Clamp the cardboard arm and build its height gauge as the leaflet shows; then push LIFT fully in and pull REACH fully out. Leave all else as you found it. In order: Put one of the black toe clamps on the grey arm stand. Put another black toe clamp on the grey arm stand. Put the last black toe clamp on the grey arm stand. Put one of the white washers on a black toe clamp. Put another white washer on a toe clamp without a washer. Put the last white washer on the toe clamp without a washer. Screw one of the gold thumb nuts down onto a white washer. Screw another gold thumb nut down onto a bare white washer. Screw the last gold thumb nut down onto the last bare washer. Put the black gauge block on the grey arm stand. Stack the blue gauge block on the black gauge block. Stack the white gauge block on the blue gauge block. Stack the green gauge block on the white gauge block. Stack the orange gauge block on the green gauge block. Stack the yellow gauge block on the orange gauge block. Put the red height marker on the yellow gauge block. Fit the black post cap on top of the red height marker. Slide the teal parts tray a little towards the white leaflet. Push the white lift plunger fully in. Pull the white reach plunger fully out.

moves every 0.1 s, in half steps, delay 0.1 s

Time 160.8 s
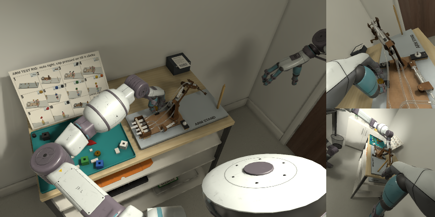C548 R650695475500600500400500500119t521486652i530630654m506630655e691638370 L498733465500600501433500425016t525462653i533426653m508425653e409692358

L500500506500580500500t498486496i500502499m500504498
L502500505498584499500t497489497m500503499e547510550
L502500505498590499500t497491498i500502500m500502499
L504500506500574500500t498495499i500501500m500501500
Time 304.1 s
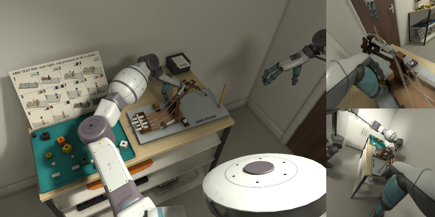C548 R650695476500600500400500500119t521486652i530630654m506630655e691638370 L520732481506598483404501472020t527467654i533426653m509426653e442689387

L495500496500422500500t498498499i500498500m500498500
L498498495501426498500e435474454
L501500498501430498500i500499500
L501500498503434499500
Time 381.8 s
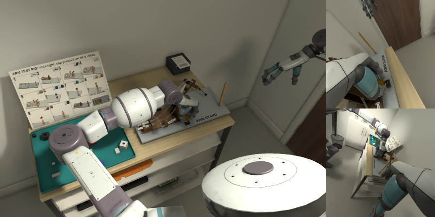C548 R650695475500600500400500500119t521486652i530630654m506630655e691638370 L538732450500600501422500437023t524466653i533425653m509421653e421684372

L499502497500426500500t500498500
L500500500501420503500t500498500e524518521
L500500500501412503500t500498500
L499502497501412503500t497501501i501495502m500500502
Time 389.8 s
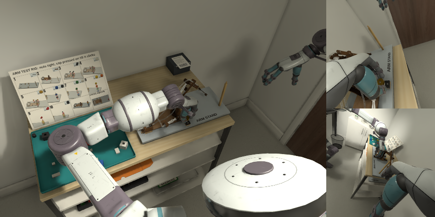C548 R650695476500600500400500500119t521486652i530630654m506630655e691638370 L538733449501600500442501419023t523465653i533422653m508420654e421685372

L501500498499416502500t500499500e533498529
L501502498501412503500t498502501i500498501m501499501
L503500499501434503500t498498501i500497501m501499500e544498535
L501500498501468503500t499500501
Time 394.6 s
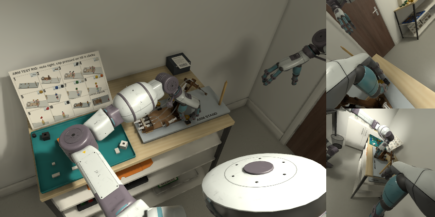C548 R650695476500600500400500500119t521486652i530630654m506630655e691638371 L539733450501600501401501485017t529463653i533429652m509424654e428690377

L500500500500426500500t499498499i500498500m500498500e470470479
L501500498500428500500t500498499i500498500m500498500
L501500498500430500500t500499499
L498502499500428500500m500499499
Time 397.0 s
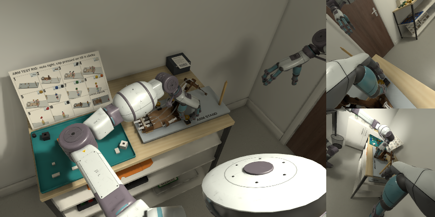C548 R650695476500600500400500500119t521486652i530630654m506630655e691638370 L539732450501600501401501490021t524465654i533426654m509422653e428688377

L500500500499430502500t498497499i500498500m500497500e470468479
L501500498500428500500t499498499i500497500
L501500498501428498500t500498499
L501502498501428498500i500499500m500501500
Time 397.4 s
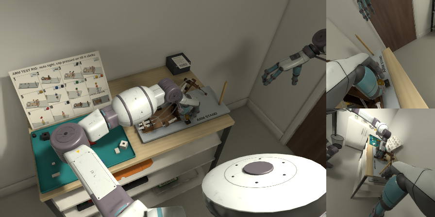C548 R650695475500600500400500500119t521486652i530630654m506630655e691638370 L539732450500600500418500443024t521465653i533423653m509418653e423683373

L498500499502426501500t500498500
L498500499501422503500
L499502497499414502500t500501500i500499500e534524527
L499504497499406502500t500502501i500496501m500499501
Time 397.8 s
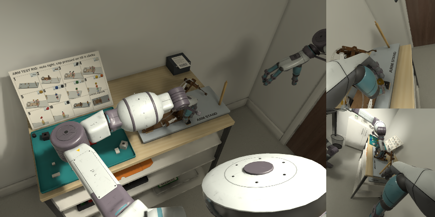C548 R650695475500600500400500500119t521486652i530630654m506630655e691638371 L539732450501600500462500408022t522463653i533423653m509418654e423682374

L499502497501422503500t500498500i500500501
L500500500503452503500i500499501m500501500
L501500498501478503500t501487497i499505499m500506498
Lt502479493i499510497m499511496
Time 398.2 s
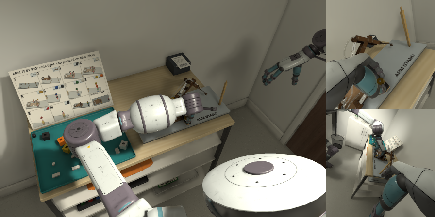C548 R650695476500600500400500500119t521486652i530630654m506630655e691639371 L539733450502600501508500400023t522462653i534420655m509417655e431686380

Lt502478492i498512496m499512495
L498500499t501482494m499512496
hold
L498500499499526502500e480496485
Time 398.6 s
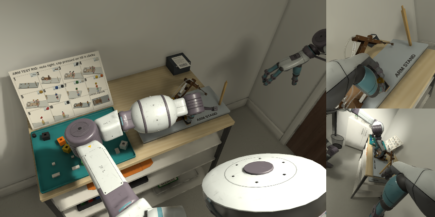C548 R650695476500600500400500500119t521486652i530630654m506630655e691639370 L539733450501600500510500400017t522457652i533421654m508419654e432686381

L500500500500566500500t501483494i499510497
L500500500500586500500t501484495m500510497e446496458
L500498500501586498500t501485495i499508498m500509497
L502498501501580498500t501486496i499507498
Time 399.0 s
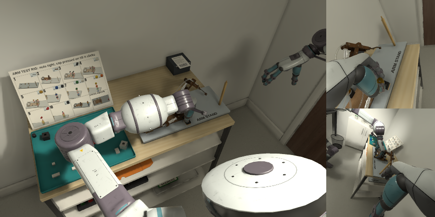C548 R650695475500600500400500500119t521486652i530630654m506630655e691638371 L538733450499600500463500407016t522458652i534423654m508419654e426685376

L502498501500576496500t501486496m500508497e481502483
L504498502500574496500t501487496i499505499m500507497
L504498502499572497500t501487496i499503499m501506497
L506498502499572497500t501488497m501505498
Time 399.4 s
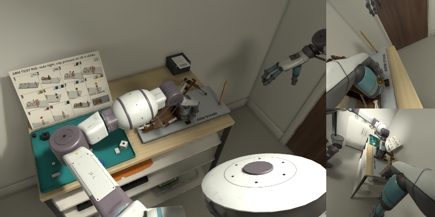C548 R650695476500600500400500500119t521486652i530630654m506630655e691638371 L538733450500600501419501442017t521460652i533424654m508421654e422685372

L507498503501574498500t501489496i500502499
L508498501501564498500t500493498i500501500m500502499e531516524
L508498501498544499500t499498499i500499500m499499500e529506523
L508498501498510499500t499498500e510500508
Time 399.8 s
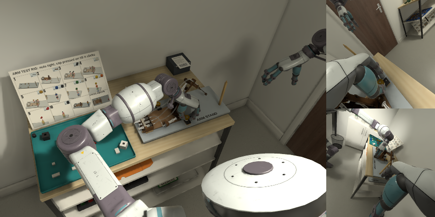C548 R650695476500600500400500500119t521486652i530630654m506630655e691638370 L538732450501600502401501486019t522463653i533425653m509422653e426689376

L506500500498464499500t499498499i500498500m500497500e483488489
L502502501500434500500i500498500
L501502498500426500500t500496499i500498500m500498500
L501500498501428498500
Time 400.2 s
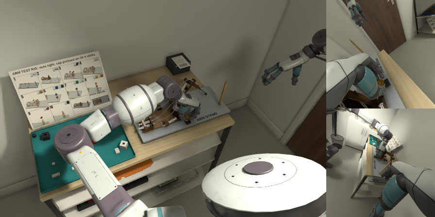C548 R650695475500600500400500500119t521486652i530630654m506630655e691638370 L539733450500600501409500458024t521465653i533423653m509419653e424687375

L500498500501428498500t501497500m500500501
L501500498500428500500e498484499
L501500498502426501500t501497499m500501500
L500500500502420501500
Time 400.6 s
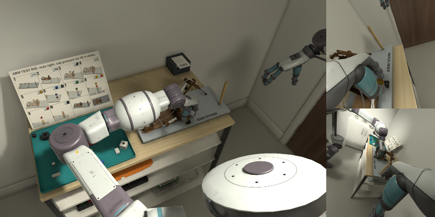C548 R650695476500600500400500500119t521486652i530630654m506630655e691638370 L539732450501600500444500417022t521463653i533422653m509419654e422683373

L498502499499414502500t500500499e538496533
L501502498501416503500t500501501i501498501m501500500
L501500498501438503500t500504501i501496501
L499500497501476503500t501492498i500502499m500505498
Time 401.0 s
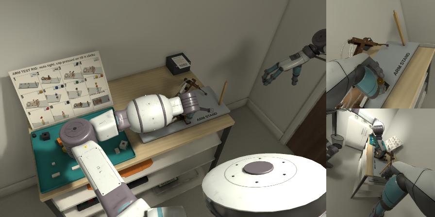C548 R650695476500600500400500500119t521486652i530630654m506630655e691638371 L539733450502600500500500400023t521462652i534421654m509417654e429683378

L498500499501530503500t502480494i498509498m499511496e482492486
L500500500501574503500t503473490i498513496m499515494
L500498500500586500500t502477492
L499498502501582498500t501476492i499510497e465498470
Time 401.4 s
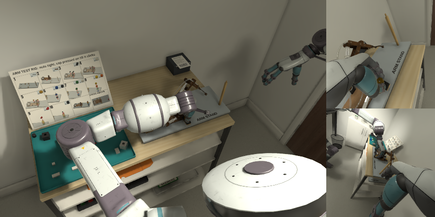C548 R650695476500600500400500500119t521486652i530630654m506630655e691638371 L538733450499600500471500404016t523458651i533423653m508419654e427683377

L503496503502578496500t501477492
L504496502500574496500t501477492i499508498m500512496
L504496502499572497500t501479493i499505499m500510497
L506496502501572498500t501482494i499503499
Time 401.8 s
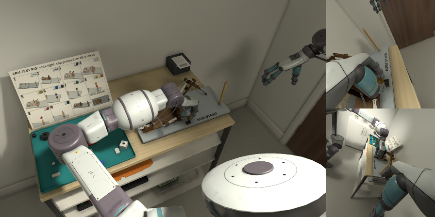C548 R650695476500600500400500500119t521486652i530630654m506630655e691638371 L538733450500600501424500435016t522459652i534425653m508420654e421683372

L507496503501574498500t500484495i499502499m500508497
L510496502499572497500t500486496m500506498e534520527
L510496502499556497500t500494498i500501500m500502499e532512526
L508496501498534499500t500499500i501500500m500499500
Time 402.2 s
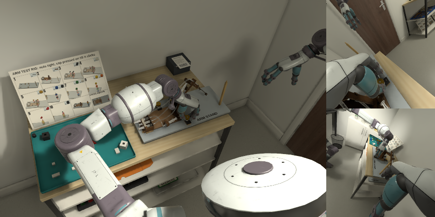C548 R650695476500600500400500500119t521486652i530630654m506630655e691638371 L538733450501600501402501482017t523461653i533425653m508421654e425687375

L507498499498492499500t499499499i500499500
L504500500498448499500t499498499m500498500
L501500498500428500500t499497499i500498500m500498500e467470476
L501500498500426500500m500498500
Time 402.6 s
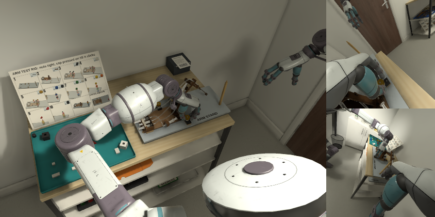C548 R650695475500600500400500500119t521486652i530630654m506630655e691638370 L539733450500600500406501466022t522464653i533424653m508420654e425687375

L501500498501428498500m500499500
L501500498501428498500
L500500500502424501500m500501500
L498500499501420503500e519508517
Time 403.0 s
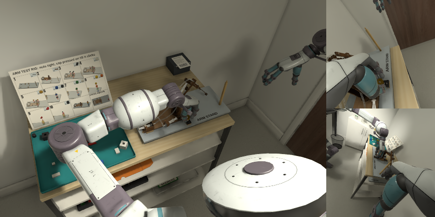C548 R650695476500600500400500500119t521486652i530630654m506630655e691638370 L539733450501600500437501422021t523462652i534423653m508418654e421681372

L498500499499414502500e534524527
L498502499502408501500t499502501i500495502m501500500
L498502499501424503500
L498502499501456503500t500494499i499501500m500504499
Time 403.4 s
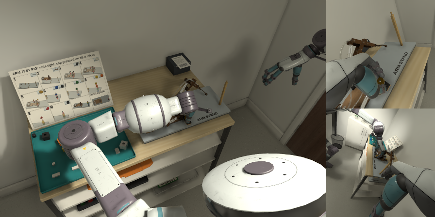C548 R650695476500600500400500500119t521486652i530630654m506630655e691638370 L539733450502600500496500400024t522463653i534420654m509418654e428685377

L500500500501510503500t501482495i498509497m499509497
L500500500501564503500t502475491i498513496m499512495e462492471
L500498500502586501500t501482494i499510497m500509496
L500498500501586498500t501482494i499511497m500509497
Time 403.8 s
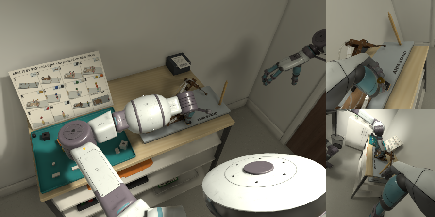C548 R650695476500600500400500500119t521486652i530630654m506630655e691638371 L538733450500600500476500403018t523458652i534420654m508421653e427685377

L502498501499580497500t501482494e471500475
L504496500499574497500
L504496500501572498500t501482494i498508498
L506496500500572496500t501484495m500508497
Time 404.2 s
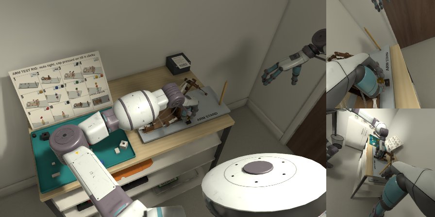C548 R650695476500600500400500500119t521486652i530630654m506630655e691638371 L538733450499600501426500432016t522459652i534422654m508421654e422685372

L506496500499572497500t500485495i499506498m500507497e518516514
L509496499499572497500t500486496i499505499m501506498
L510496498498562499500t499493498i500503499m500502499
L508496497498542499500t499499500i500499500m500499500
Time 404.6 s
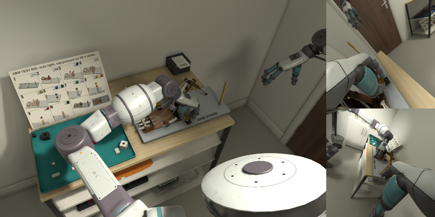C548 R650695476500600500400500500119t521486652i530630654m506630655e691638371 L538733451501600501402501479017t523461653i533424654m508423653e425688375

L508496497500522500500t499499499i500498500
L505498498500508500500t499498499m500498500
Lt499497499i500497500m500498500
Lt499497499
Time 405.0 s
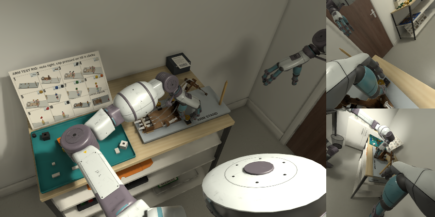C548 R650695475500600500400500500119t521486652i530630654m506630655e691638370 L539732450501600502400502494023t523465653i533422654m508421653e429691377

Lt499496499i500499500
L503500503497488501500e496488498
L507500509497468501500t499495498
L506500511500452500500t499494498
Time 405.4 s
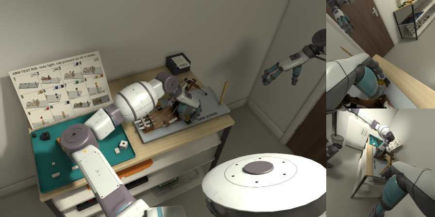C548 R650695476500600500400500500119t521486652i530630654m506630655e691638370 L539732451501600501401501487025t523466653i533420654m508420653e428690377

L504500506500446500500t498492498
L503500503500446500500t498490498m500501500e476480484
L504500502500448500500t499489498
L502500501502448501500t500488497
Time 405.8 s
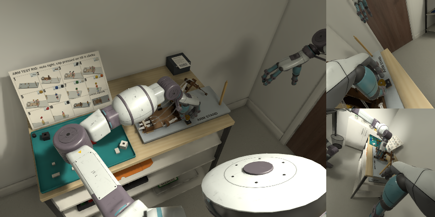C548 R650695475500600500400500500119t521486652i530630654m506630655e691638371 L539733452501600500413501451026t521467653i533420654m508420653e424686374

L503502499502446501500t501487497e492484494
L504500500500446500500t503487497
L504500500500448500500t504487497
L504500500502448501500t503499500i500500501m501500501
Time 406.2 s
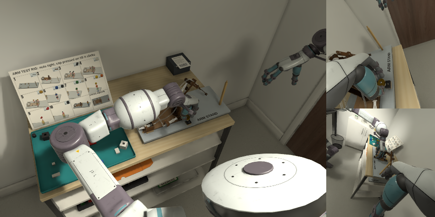C548 R650695475500600500400500500119t521486652i530630654m506630655e691638371 L539733451501600500438500421024t519465652i533420654m508421653e423683373

L506500500502446501500t503498500i500498500m501499500e517492516
L506498502502458501500t504492499i500502500m501503499
L504498502502478501500t504480495i499507498m500508497
Lt506470490i498512496m499512495
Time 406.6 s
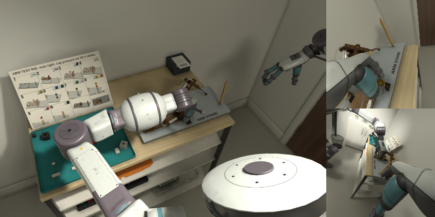C548 R650695475500600500400500500119t521486652i530630654m506630655e691638370 L539733451501600501466501406024t519466653i533421654m509422653e425682376

Lt506471490m499509496
Lt506471490i499509497m499510496
Lt505472491
L502498505500510500500
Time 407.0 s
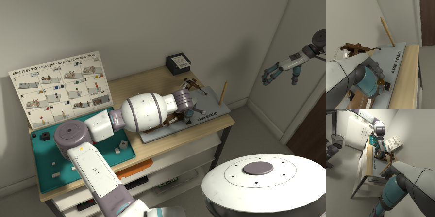C548 R650695475500600500400500500119t521486652i530630654m506630655e691638370 L539733451500600501468501405017t519462652i533425652m508425652e425682376

L504500506500528500500t505471490
L504500506501538498500i499508498
L504498506501542498500
L505498504501544498500e490496492
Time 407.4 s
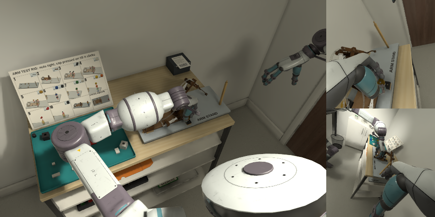C548 R650695475500600500400500500119t521486652i530630654m506630655e691638371 L539733451500600501448501415016t522462653i533426653m508426652e424682374

L507500505501544498500t500471490
L507498505501544498500
L505498504500544500500
L507498505500546500500
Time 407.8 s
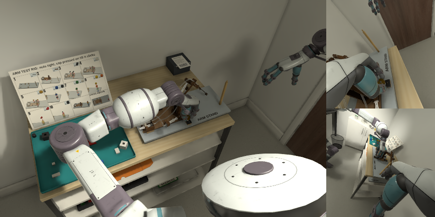C548 R650695475500600500400500500119t521486652i530630654m506630655e691638371 L539733451500600501423501437015t523462653i533426653m508426652e422682373

L507498505499546497500t498472490m501507497
L507498505499544497500
L507498503500544500500t496473490e521510517
L506498502500546500500e523508518
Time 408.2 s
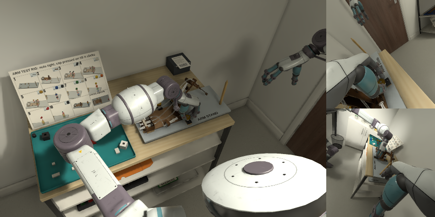C548 R650695476500600500400500500119t521486652i530630654m506630655e691638370 L539733452501600501406501466015t524462653i533425653m509426652e425686375

L507498503500546500500
L508498501500536500500t494474490i498508497
L506498500
hold
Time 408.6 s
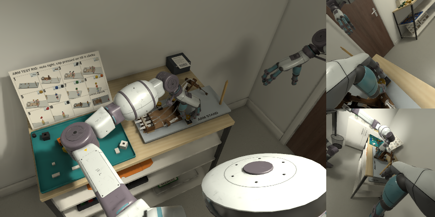C548 R650695476500600500400500500119t521486652i530630654m506630655e691638370 L539733452501600501400501493016t524462653i533425653m509427652e429688378

hold
Lt496487496i499505499m500503499
Lt501500500i500501500m500501500
Lt500501500i500499500m500499500
hold
Lt499499500i500498500m500498500
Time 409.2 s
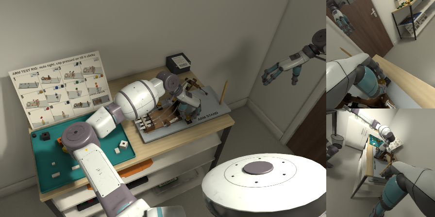C548 R650695476500600500400500500119t521486652i530630654m506630655e691638370 L540732452501600501400501493019t525465653i533424654m509426653e430688379

Lt499499499i500498500m500498500
Lm500497500
Li500500499m500498500
Lt499498499i500501500m500499500
hold
Lt498497499
hold
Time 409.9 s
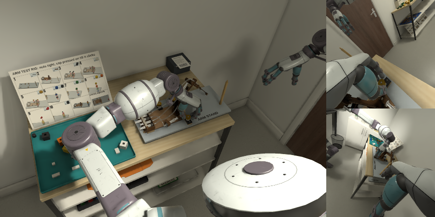C548 R650695476500600500400500500119t521486652i530630654m506630655e691638370 L540732452501600501400501493023t524466652i533423653m509423653e430688379

hold
L504500502500478500500
L507500503500456500500t499497500
L504500500500450500500e476476484
L503500497500450500500
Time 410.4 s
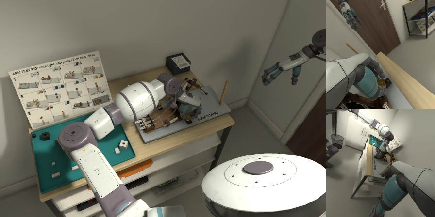C548 R650695476500600500400500500119t521486652i530630654m506630655e691638371 L541732452501600501404501473025t522468653i533423653m509423653e428687377

L503500499500448500500t501494499
L503502497501448498500t503494499
L503500497501448498500e492480494
L503500497500448500500t506493499
